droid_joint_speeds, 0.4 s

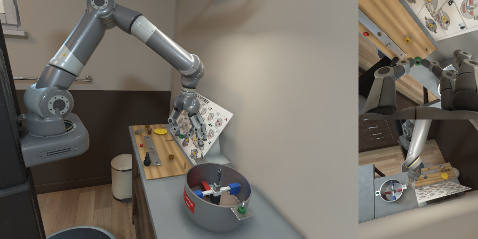R joints -21 31 -58 107 11 72 -8, 513 -202 174, -2 4 -100, 47 -88 -4, 16, tips 0 -21 176, 30 95 176, 0 18 178, -30 98 175. Torso joints 779. Camera 24 -788 525, 58 73 -36, 80 -59 9

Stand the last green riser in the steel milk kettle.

[0.73, 0.15, 0.25, -0.53, -0.23, 0.39, -0.97, 0.99, 0.000, 0.000, 0.000, 0.000, 0.000, 0.000, 0.000, 0.000, 0.000, 0.000, 0.000, 0.000, -0.004]
